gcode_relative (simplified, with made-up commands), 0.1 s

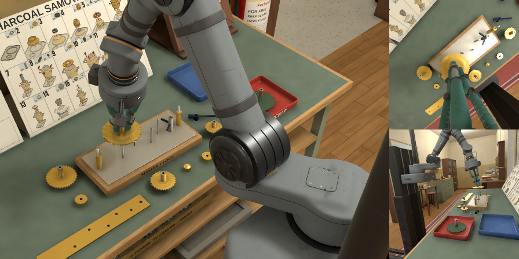R 595 32 143, 26 -15 -95, -2 -99 15, 15. Base. Camera -181 618 1017, 50 -54 -67, -70 -71 5

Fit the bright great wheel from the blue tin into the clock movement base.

G91 G1 X0.2 Y-0.2 Z-6.6 A0.0 B0.0 C0.0 S8.4
